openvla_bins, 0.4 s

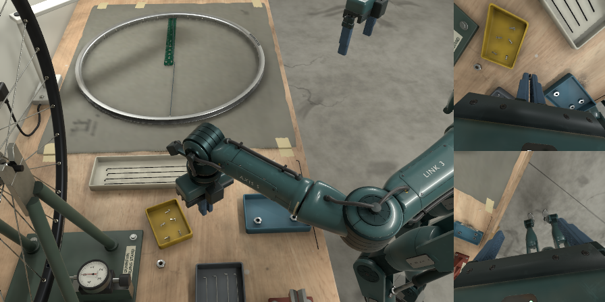R 320 -276 992, -1 68 73, 68 -53 51, 110. L -46 123 873, -3 65 76, 82 -42 39, 5. Camera 796, 0 -68 -73

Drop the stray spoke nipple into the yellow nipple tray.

128 128 128 128 128 128 255 74 146 134 139 122 132 0
